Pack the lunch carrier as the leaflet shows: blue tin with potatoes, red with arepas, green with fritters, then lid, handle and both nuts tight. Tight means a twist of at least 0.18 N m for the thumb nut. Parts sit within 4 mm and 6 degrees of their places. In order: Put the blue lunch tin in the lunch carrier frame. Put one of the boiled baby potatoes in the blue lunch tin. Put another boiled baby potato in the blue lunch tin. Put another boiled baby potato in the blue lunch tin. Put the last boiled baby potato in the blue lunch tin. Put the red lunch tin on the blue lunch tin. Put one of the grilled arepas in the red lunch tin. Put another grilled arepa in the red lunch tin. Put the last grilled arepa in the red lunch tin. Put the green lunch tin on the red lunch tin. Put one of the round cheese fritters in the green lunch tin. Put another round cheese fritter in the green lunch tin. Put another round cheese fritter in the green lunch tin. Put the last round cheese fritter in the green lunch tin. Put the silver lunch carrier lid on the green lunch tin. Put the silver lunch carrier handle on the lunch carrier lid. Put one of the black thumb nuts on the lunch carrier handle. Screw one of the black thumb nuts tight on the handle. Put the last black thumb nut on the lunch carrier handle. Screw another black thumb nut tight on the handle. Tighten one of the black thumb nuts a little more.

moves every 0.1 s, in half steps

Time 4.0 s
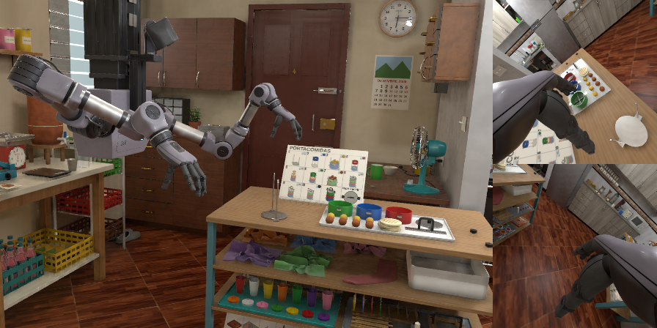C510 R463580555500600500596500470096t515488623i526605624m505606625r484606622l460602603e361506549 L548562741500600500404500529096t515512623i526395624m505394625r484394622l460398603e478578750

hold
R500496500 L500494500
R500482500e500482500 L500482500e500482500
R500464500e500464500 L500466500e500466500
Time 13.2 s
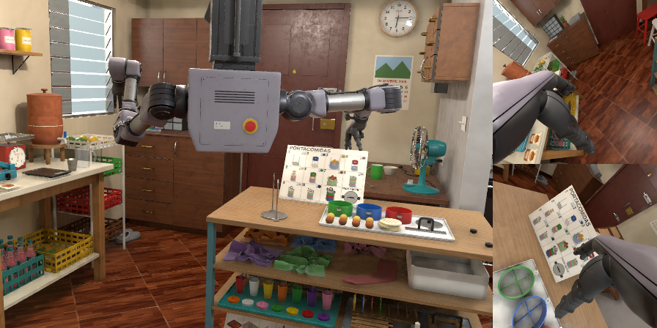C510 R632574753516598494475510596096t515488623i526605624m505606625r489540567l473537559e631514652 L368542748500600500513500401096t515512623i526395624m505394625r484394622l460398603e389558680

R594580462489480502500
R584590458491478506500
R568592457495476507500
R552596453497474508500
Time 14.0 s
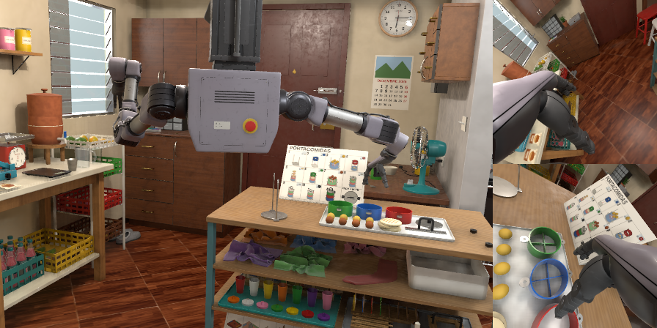C510 R652612735505600495443507582096t515488623i526605624m505606625r489540567l473537559e629543650 L368542748500600500513500401096t515512623i526395624m505394625r484394622l460398603e389558680

R499562473506484509500
R499550477507486507500
R497540483505490506500
R498526489505494503500
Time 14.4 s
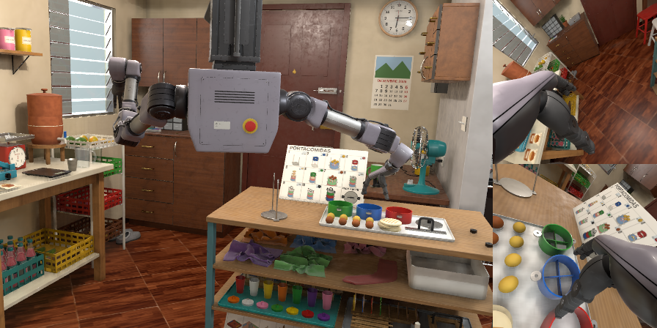C510 R651622731500600500436500576096t515488623i526605624m505606625r489540567l473537559e627550650 L368542748500600500513500401096t515512623i526395624m505394625r484394622l460398603e389558680

R498512496
R499502497500498500500
R500500500
hold
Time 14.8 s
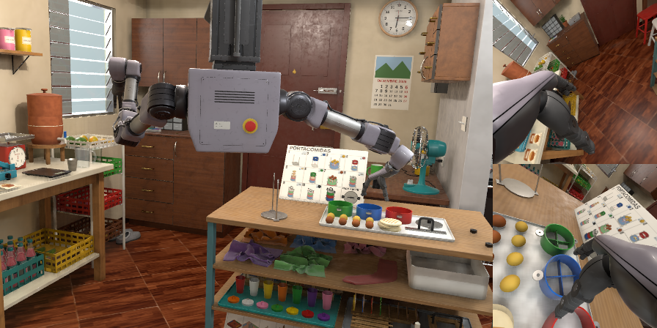C510 R651623731500600500435500576096t515488623i526605624m505606625r489540567l473537559e627551650 L368542748500600500513500401096t515512623i526395624m505394625r484394622l460398603e389558680

hold
R500514500t500503501i500497501m500497500
R500528500t500506501i499494501m500493500
R497534501t500509501i499491501m500491500
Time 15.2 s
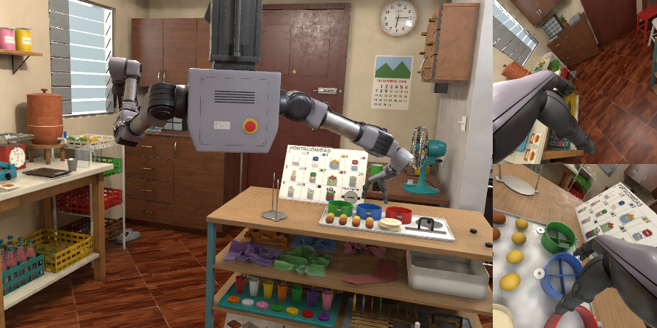C510 R651626731500600500435500576093t515492624i525600626m505601625r489540567l473537559e625553651 L368542748500600500513500401096t515512623i526395624m505394625r484394622l460398603e389558681

R500526500i500495500m500495500
R500514500t500505500i500496500m500495500
R500504500t500501500i500501500m500499500
Rt500508501i500496500m500495500r500501498l500500499
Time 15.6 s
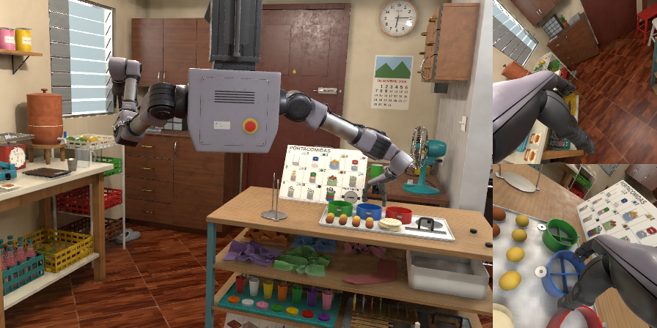C510 R651629731500600500435500576083t515498624i525596626m505596625r489540567l473537559e624556652 L368542748500600500513500401096t515512623i526395624m505394625r484394622l460398603e389558681

Rt500502500i500499500m500499500r500500499l500501500
Rt500497500i500498500m500509500l500500501
Rm500514499r500500501l500500501
Rm500514498
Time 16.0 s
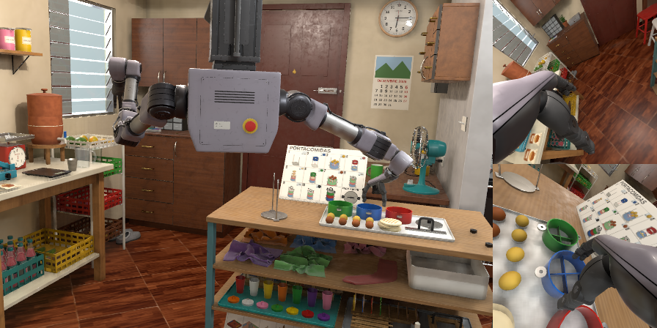C510 R651629731500600500435500576087t515497625i525594626m505606625r489540566l473538560e624556653 L368542748500600500513500401096t515512623i526395624m505394625r484394622l460398603e389558680

Rm500514497
Rm500514496
Rm500514495
Rm500511496
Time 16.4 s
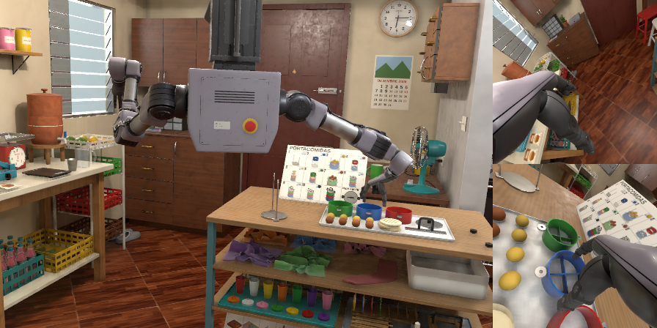C510 R651629731500600500435500576096t515497625i525594626m505623620r489540566l473538560e624556652 L368542748500600500513500401096t515512623i526395624m505394625r484394622l460398603e389558680

Rm500508497
Rm500506499
Rm500505499
Rm500505499
Rm500505498
Rm500505498
R500502500
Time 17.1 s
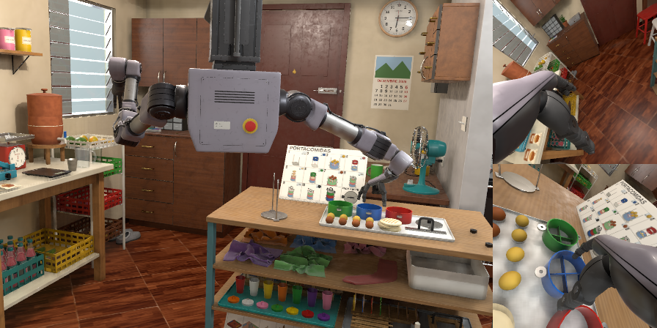C510 R651629731500600500435500576096t515497625i525594626m505636616r489540566l473538560e624556652 L368542748500600500513500401096t515512623i526395624m505394625r484394622l460398603e389558680

R497516501
R493530503
R493538503
R496538502
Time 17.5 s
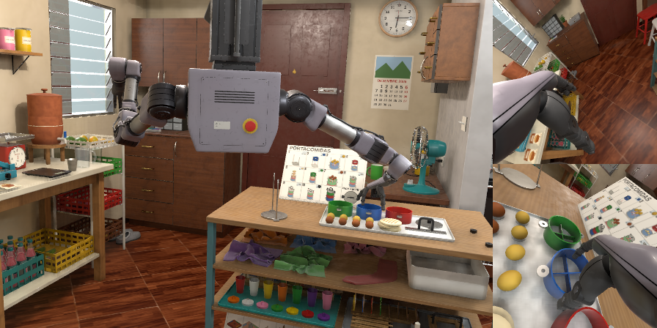C510 R650634731500600500435500576096t515497625i525594626m505638615r489540566l473538560e621560655 L368542748500600500513500401096t515512623i526395624m505394625r484394622l460398603e389558680

R499532502
R500526500
R500514500
R500504500
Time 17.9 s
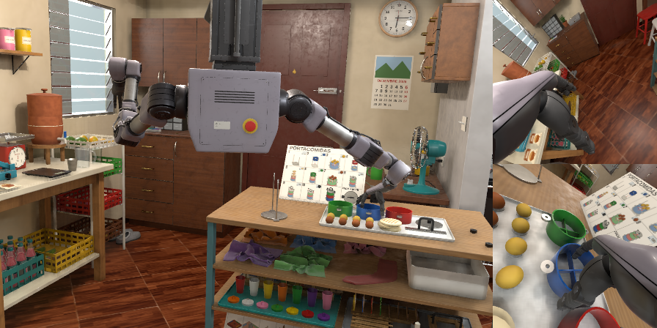C510 R650640731500600500435500576096t515497625i525594626m505638615r489540566l473538560e618564658 L368542748500600500513500401096t515512623i526395624m505394625r484394622l460398603e389558681

hold
hold
Rt500510500m500493504
Rt500515500m500486508
Rm500486508
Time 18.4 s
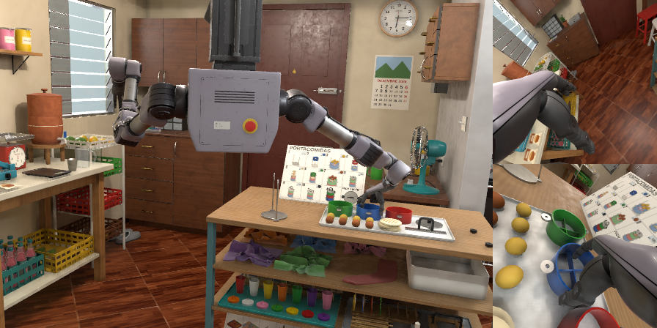C510 R650640731500600500435500576092t515505625i525594626m505631619r489540566l473538560e618564658 L368542748500600500513500401096t515512623i526395624m505394625r484394622l460398603e389558680

Rt500507500m500486507
Rt499509499m500486506
Rt499511501m500486506
Rt498512501
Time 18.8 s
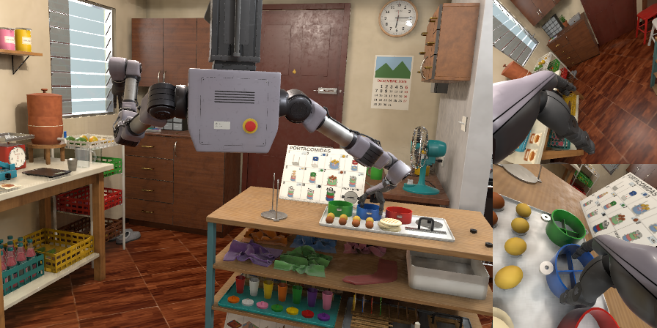C510 R650639731500600500435499576090t514505625i525594626m505627622r489540566l473538560e618564658 L368542748500600500513500401096t515512623i526395624m505394625r484394622l460398603e389558680

Rt498514502
Rt498515502
Rt499516501
hold
hold
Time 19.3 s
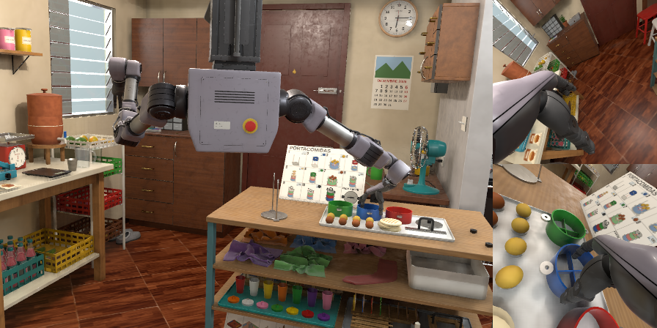C510 R650639731500600500435500576089t513506626i525594626m505627621r489540566l473538560e618564658 L368542748500600500513500401096t515512623i526395624m505394625r484394622l460398603e389558680

R500476500
R499446502
R492416509
R474402516500498500500
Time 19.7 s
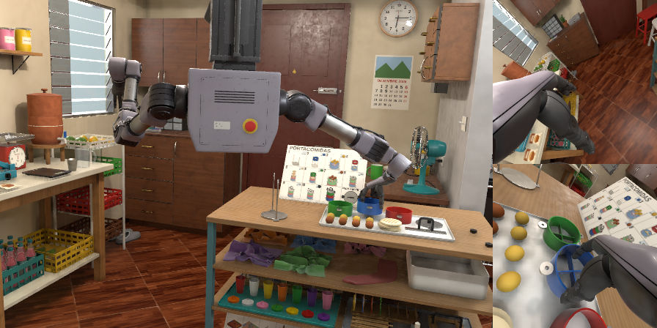C510 R649630732500600500435500576089t513506626i525594626m505627621r489540566l473538560e623557652 L368542748500600500513500401096t515512623i526395624m505394625r484394622l460398603e389558681

R450406527499494502500
R432420536501492503500
R422428539501490503500
R422430536500490500500
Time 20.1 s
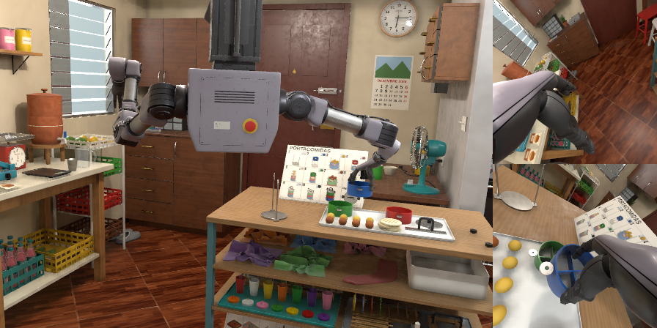C510 R636612739500600500431501572089t513506626i525594626m505627621r489540566l473538560e629545649 L368542748500600500513500401096t515512623i526395624m505394625r484394622l460398603e389558680

R418434531502490501500
R408438524502490501500
R402446515501490503500
R401454507499490502500
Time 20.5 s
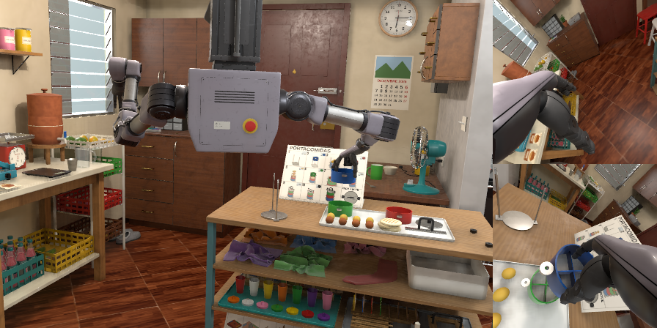C510 R618599744501600500426501567089t513506626i525594626m505627621r489540566l473538560e630539650 L368542748500600500513500401096t515512623i526395624m505394625r484394622l460398603e389558681

R398458500502490501500
R397462495502490501500
R394468488499490502500
R392474484501490503500
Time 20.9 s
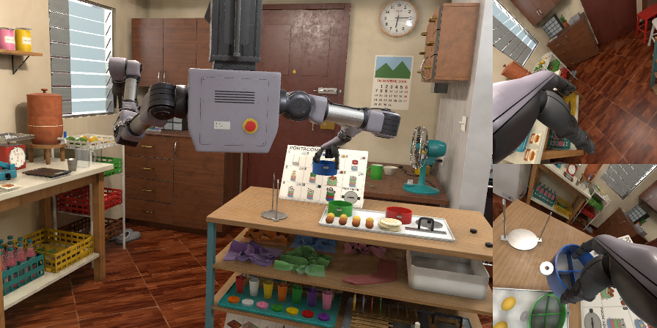C510 R596592743501600500421501562089t513506626i525594626m505627621r489540566l473538560e630538650 L368542748500600500513500401096t515512623i526395624m505394625r484394622l460398603e389558681

R393478480502490501500
R393482475500490500500
R392488470499492502500
R396494465501492503500
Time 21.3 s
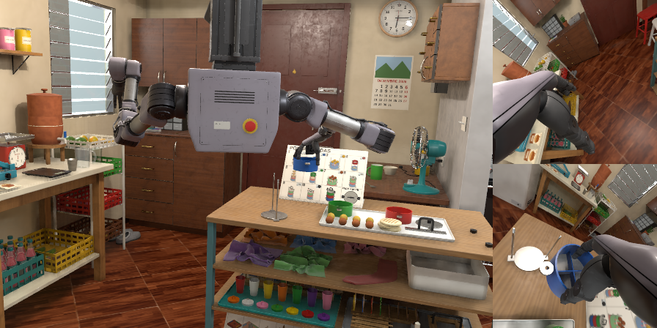C510 R574588738501600500417501556089t513506626i525594626m505627621r489540566l473538560e625552652 L368542748500600500513500401096t515512623i526395624m505394625r484394622l460398603e389558681

R396500458502492501500
R400502458500492500500
R400502458500492500500
R411504463500492500500
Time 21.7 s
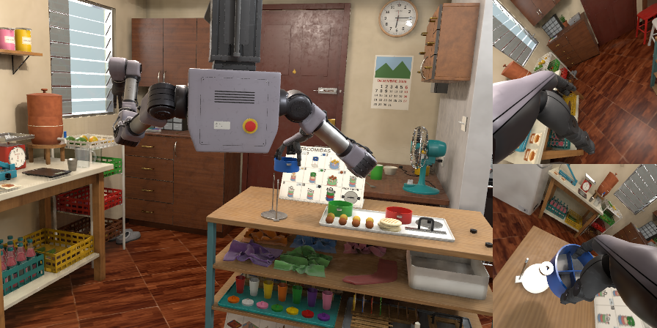C510 R552588729500600501414500552089t513506626i525594626m505627621r489540566l473538560e609577656 L368542748500600500513500401096t515512623i526395624m505394625r484394622l460398603e389558680

R437514471
R465520483
R487516494
R496506499499498502500
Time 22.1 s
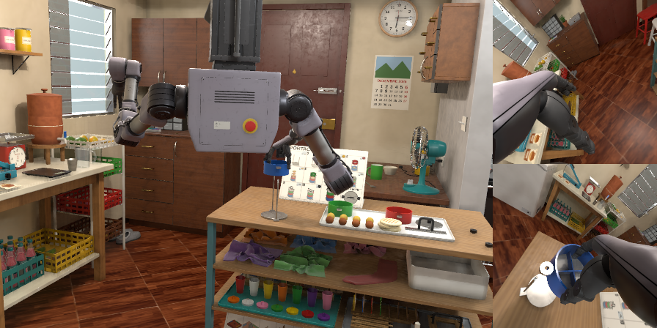C510 R543591725500600500413500550089t513506626i525594626m505627621r489540566l473538560e593591657 L368542748500600500513500401096t515512623i526395624m505394625r484394622l460398603e389558681

hold
hold
R502522497
R503542495498500499500
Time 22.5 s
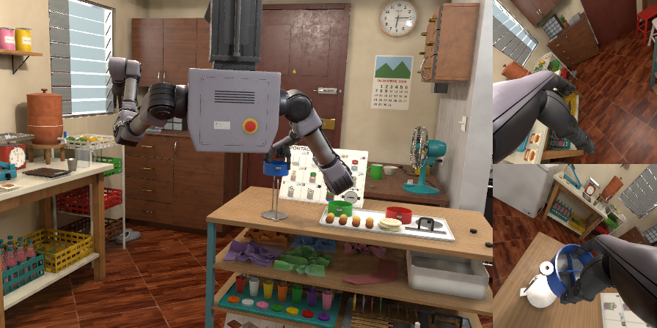C510 R543593725500600500413500549089t513506626i525594626m505627621r489540566l473538560e593592656 L368542748500600500513500401096t515512623i526395624m505394625r484394622l460398603e389558680

R502548494
R498536499
R500522500
hold
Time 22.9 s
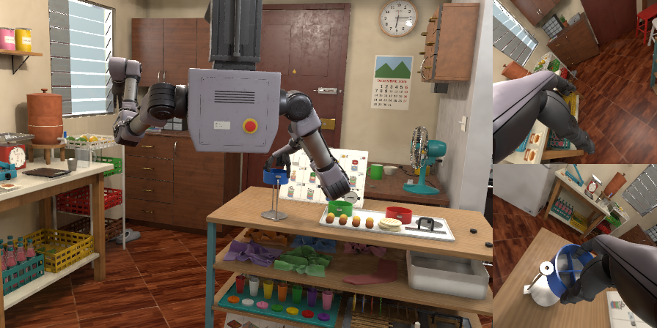C510 R543601724500600499413501549089t513506626i525594626m505627621r489540566l473538560e590595651 L368542748500600500513500401096t515512623i526395624m505394625r484394622l460398603e389558680

hold
hold
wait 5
R500502500
R500504500499502502500
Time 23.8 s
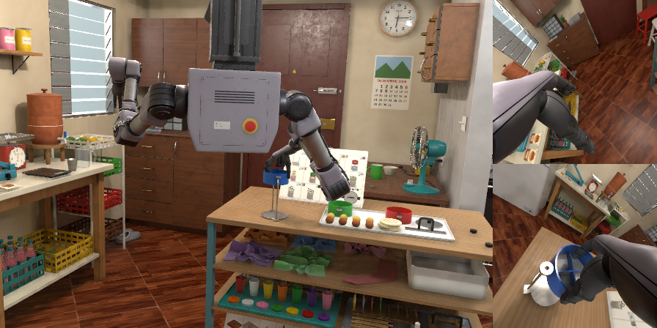C510 R543602724500600499413501549089t513506626i525594626m505627621r489540566l473538560e589595651 L368542748500600500513500401096t515512623i526395624m505394625r484394622l460398603e389558680

R498508499
R500510500
R500512500
R500512500
